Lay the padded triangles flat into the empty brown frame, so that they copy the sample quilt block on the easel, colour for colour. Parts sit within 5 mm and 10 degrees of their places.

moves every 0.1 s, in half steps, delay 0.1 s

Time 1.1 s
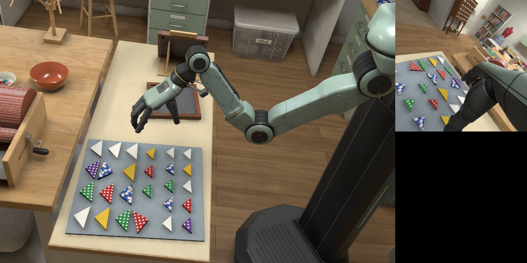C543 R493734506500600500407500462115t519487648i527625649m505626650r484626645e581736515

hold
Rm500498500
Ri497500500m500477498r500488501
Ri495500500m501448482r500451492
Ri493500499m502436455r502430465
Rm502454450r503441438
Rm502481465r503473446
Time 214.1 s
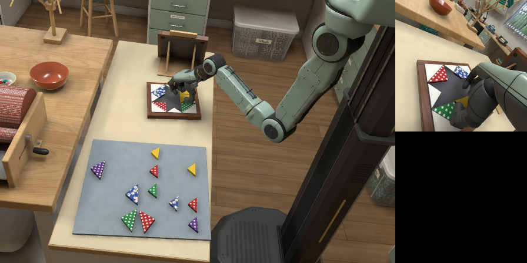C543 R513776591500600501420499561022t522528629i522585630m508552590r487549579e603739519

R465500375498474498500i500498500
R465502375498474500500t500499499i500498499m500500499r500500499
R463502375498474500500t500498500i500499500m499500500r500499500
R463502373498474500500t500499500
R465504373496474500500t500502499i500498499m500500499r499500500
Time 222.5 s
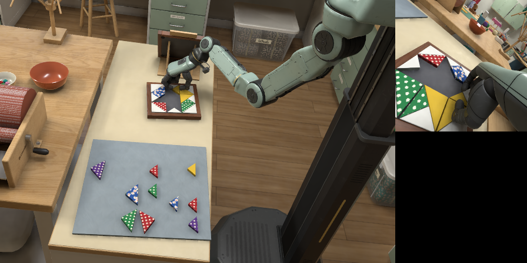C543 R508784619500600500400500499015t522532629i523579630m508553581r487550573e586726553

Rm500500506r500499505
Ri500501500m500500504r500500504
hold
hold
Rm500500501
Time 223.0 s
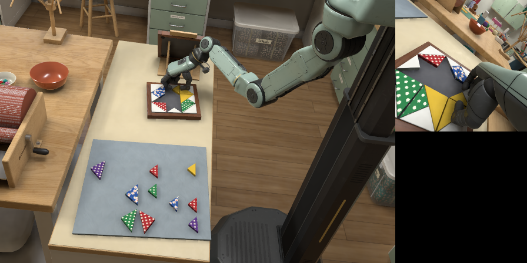C543 R508784619500600500400500499019t522530629i523582631m508552589r487549579e586726553

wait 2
R500496500
R500490498
R498478486500496500500
R496472466498492500500t500499500i500502500
R490472435498484500500t500495500i499505500
R487476403500476500500t500494500i499506500
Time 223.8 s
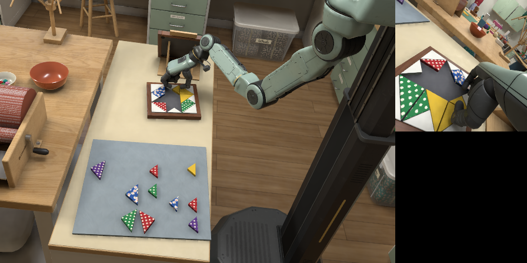C543 R508779614500600500400500495020t522529629i523583631m508552590r487549579e587728549

R485486385500472500500
R484496377498470500500
R482500375498470500500
R482500375498470500500
R483500373498468498500
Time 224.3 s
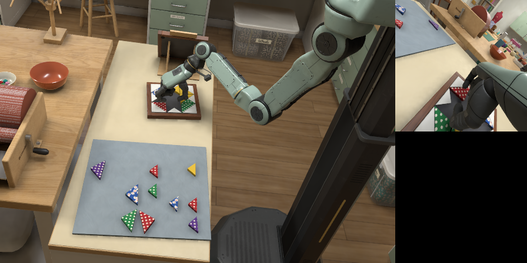C543 R503776581500600501405500468028t522524629i522589631m508552590r487549579e590734534

R483500373498468498500
R481502373498470500500
R481502373498470500500
R483500373498468500500
R483500373498468500500
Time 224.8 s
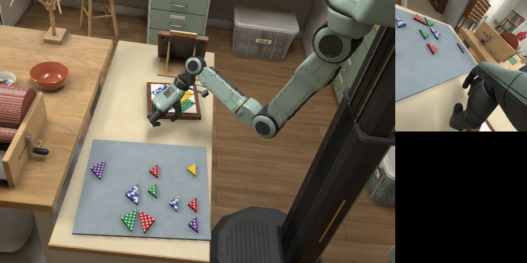C543 R499776546500600501419501442028t522524629i522589631m508552590r487549579e592737523

R481504373498468500500
R482506375498470500500
R484514381496472500500
R486520395496474500500
R489524425498482500500
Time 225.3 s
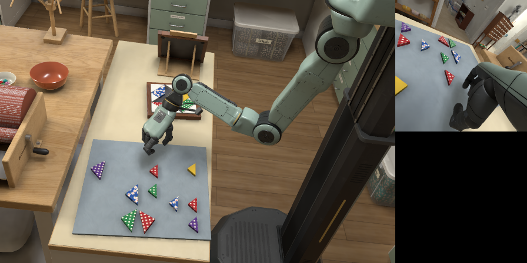C543 R494778512500600501439501421028t522524629i522589631m508552590r487549579e589737516

R493524455498488500500
R495516478
R497506494
R500502500
hold
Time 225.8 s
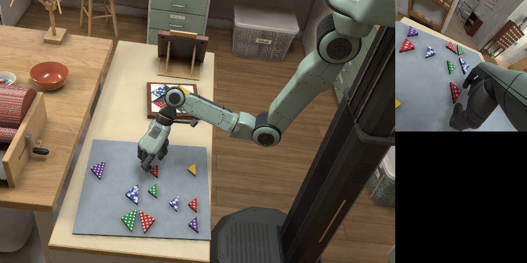C543 R493782503501600500445500417028t522524629i522589631m508552590r487549579e588737514

hold
R496512496
R493524493
R495522494
R500516498
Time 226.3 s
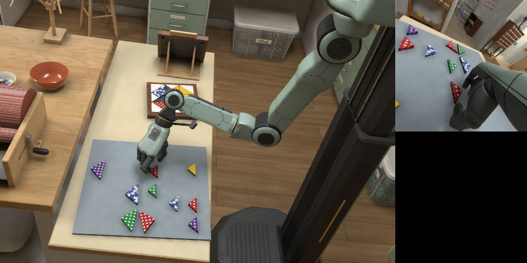C543 R492786503501600500445500417028t522524629i522589631m508552590r487549579e588737514

hold
R500502500
hold
Rt500504500i500496500
Rt500506500i500495500
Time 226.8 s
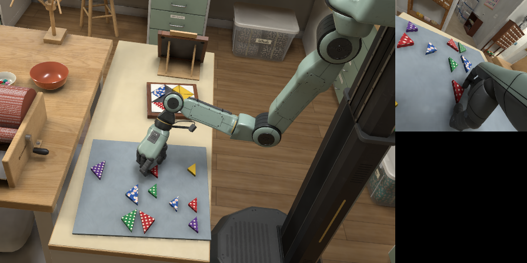C543 R492787503500600500445500417027t522524629i522588631m508552590r487549579e588737514

Ri501495500
Rt500502500i500498500
Rt500500499i500498499m500500499r500500499
Rt500501499i500497499m500500496r500500496
Rt501502499i501496499
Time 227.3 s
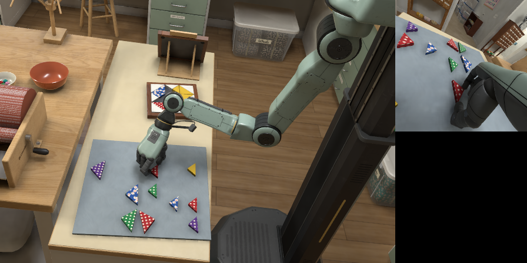C543 R492787503500600500445500417022t522527629i522584630m508553588r487549578e588737514

Rt501503499m500500496r500500496
Rm500500496r500500497
Ri500497499m500500496r500500497
Rm500500497r500501497
R500496500m500500498
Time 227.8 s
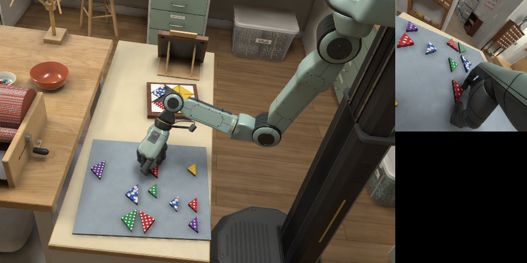C543 R492787503500600500445500417021t523528629i523584631m508553582r487549572e588737514

R500490500
R500480500
R500464500
R500458504500506500500
R501460512500514500500
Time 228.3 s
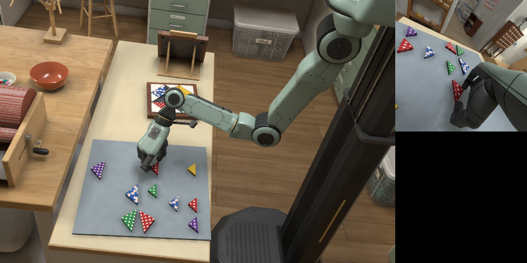C543 R492780503500600500443500418021t523528629i523584631m508553581r487550571e588737514

R505472526500526500500
R507486540500542500500
R508498549500554500500
R508500555500562500500
R509500559500566500500
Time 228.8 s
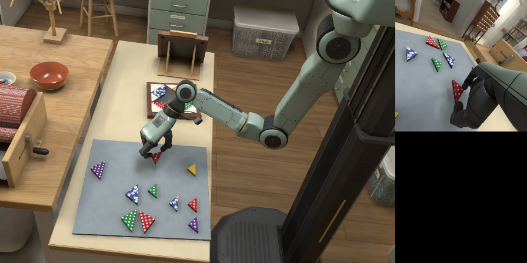C543 R494776514500600499414500448021t523528629i523584631m508553581r487550571e598739513

R509500561502568500500
R509502561502566500500
R509500561502566500500
R509500561502568500500
R511502559502568500500
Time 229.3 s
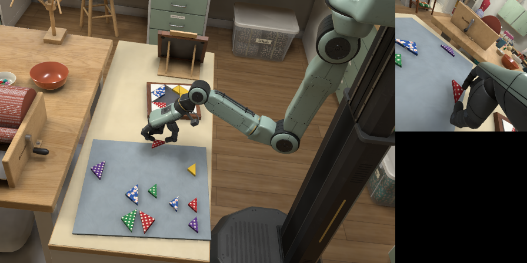C543 R496776531500600499401501511021t523528629i523584631m508553581r487550571e607740511

R511502559504566500500
R509500561504568500500
R507500562502568500500
R507500562502568500500
R509500561504566500500
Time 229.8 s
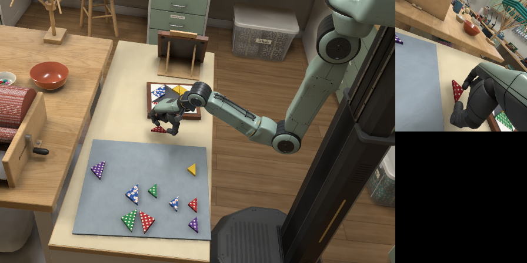C543 R499776548499600499428500569021t523528629i523584631m508553581r487550571e605740511

R509500559504566498500
R509500559502568498500
R509500561502568498500
R509500561502568498500
R509500561502568498500
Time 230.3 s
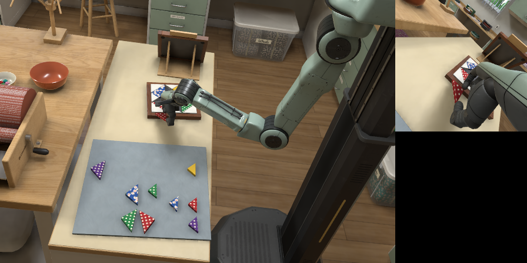C543 R502776565499600499484500599021t523528629i523584631m508553581r487550571e592738515

R509502561502568498500
R509502559500566498500t499503499i501496499m500500499
R506506556500562498500
R506510550502554498500
R506514538502540498500
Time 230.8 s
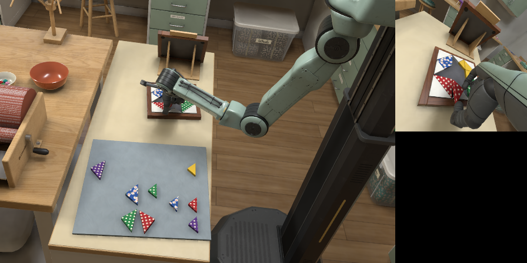C543 R504778581499600500543500590021t522528629i523584631m508553580r487550571e575732523

R505516522500524498500
R503512510500512498500
R500506502
R500504500
hold
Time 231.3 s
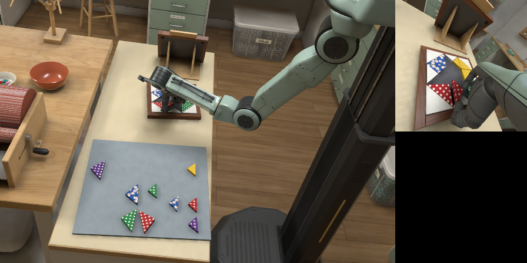C543 R504781584500600500553500585021t522528629i523584631m508553580r487550571e572730525

hold
R502504498500498500500
R506508497500496500500
R504508498500496500500
R500508500
R500510500
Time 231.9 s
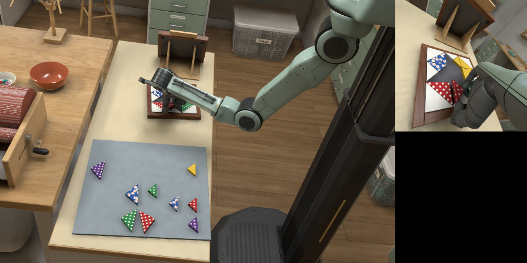C543 R505782584500600500551500586021t522528629i523584631m508553580r487550571e573730525

R500510500
R500504498
R500500496
R499500494
hold
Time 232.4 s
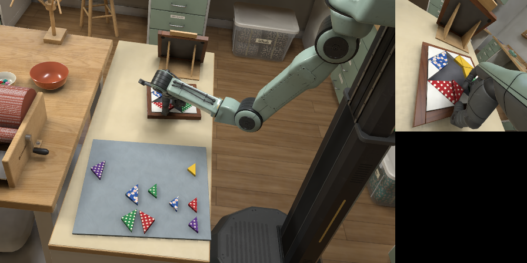C543 R505784583500600500551500586021t522528629i523584631m508553580r487550571e573730524

R500500498
hold
hold
Rt500502499i500497499
Rt500501500i500499500
Rt500499500i500501500
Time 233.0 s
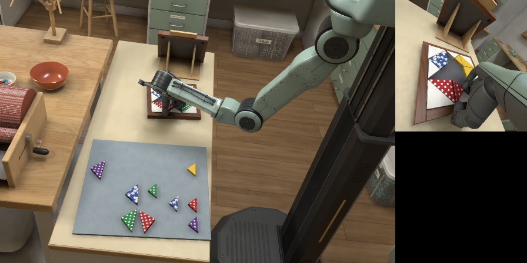C543 R505784583500600500551500586021t522528629i523584631m508553580r487550571e573730524

hold
Rt500499500i500501500
Rt500497500i500503500m500500503r500499502
Rt500496500i499504500m500500506r500499505
Rt500497500m500500507r500499506
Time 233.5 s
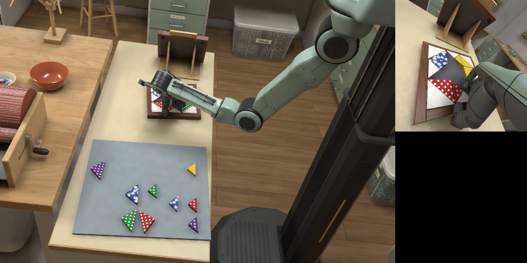C543 R505784583500600500551500586026t522524629i522587631m508552583r487549574e573730524

Rm500500506r500500505
Rr500500503
Rm500500502r500500502
hold
Rm500500501
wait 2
R500496500
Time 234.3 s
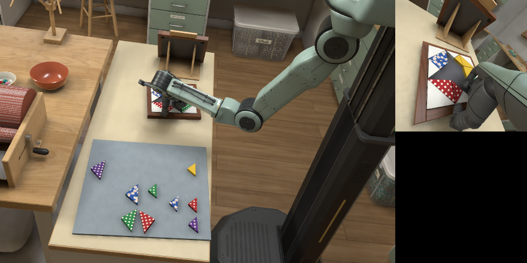C543 R505784583500600500551500586028t522523629i522589631m508552590r487549579e573730524

R500490498500498500500
R498478486500492500500
R498470468500484500500
R495472436500468500500
R493476408500452500500
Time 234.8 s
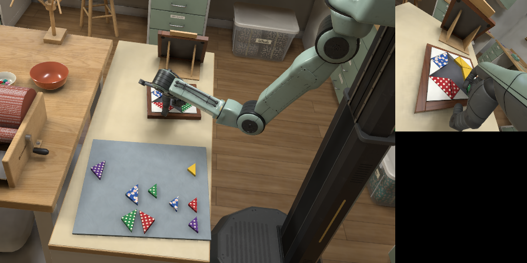C543 R504778575500600500539500592028t522523629i522589631m508552590r487549579e578733520

R491486390500444500500
R490496382500438500500
R490500380498436500500
R490502378498436500500
R490502378498438500500
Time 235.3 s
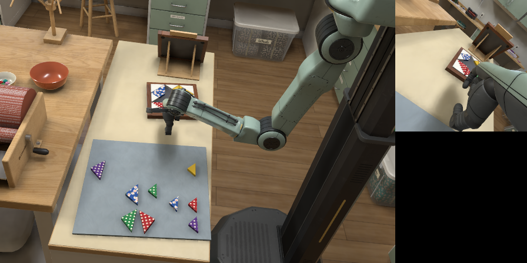C543 R502776543500600501482499598028t522523629i522589631m508552590r487549579e595739510

R490502380498438500500
R490502378498436500500
R490500378498436500500
R490500378496436500500
R490502380496436500500
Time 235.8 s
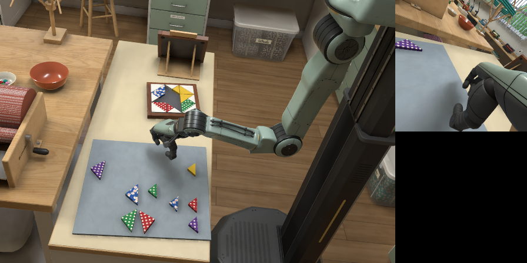C543 R499776510500600501429499571028t522523629i522589631m508552590r487549579e605740507

R490502378496436500500
R490500378496436500500
R488500379498436500500
R488502379498436500500
R490504378496436500500
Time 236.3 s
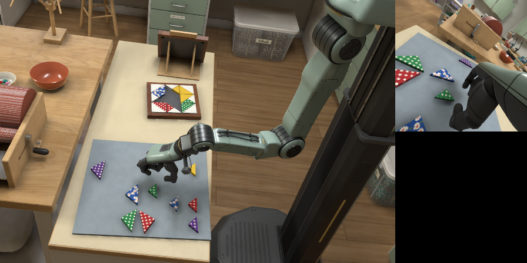C543 R496776476500600502401500517028t522523629i522589631m508552590r487549579e605740505

R490504378496436500500
R491512386496440500500
R490520398496446500500
R493524426496462500500
R495522456496478500500
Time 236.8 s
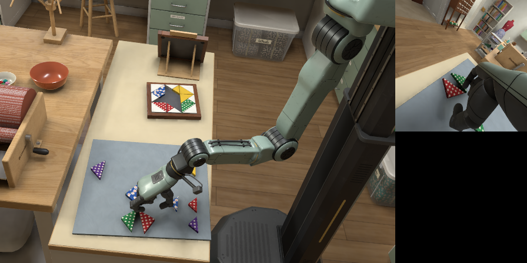C543 R494780448500600501406500467028t522523629i522589631m508552590r487549579e597739500

R498516480498488500500
R499508494
hold
hold
hold
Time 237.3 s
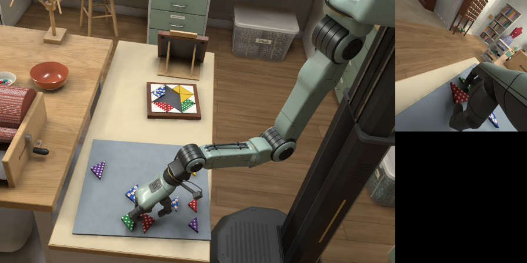C543 R494782445500600500408500462028t522523629i522589631m508552590r487549579e596738499

R494512499
R490522499
R492522499
R496516500
R500508500500502500500
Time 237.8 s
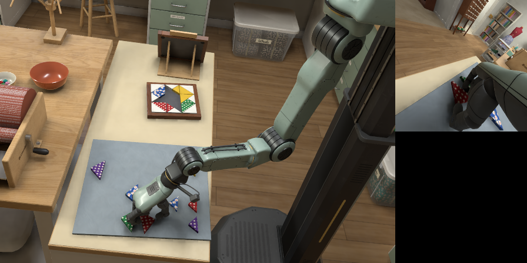C543 R492787445500600500408500462028t522523629i522589631m508552590r487549579e595738499

R502502500
hold
Rt500501500i500498500
Rt500504500i501495500
Rt500505500i501495500
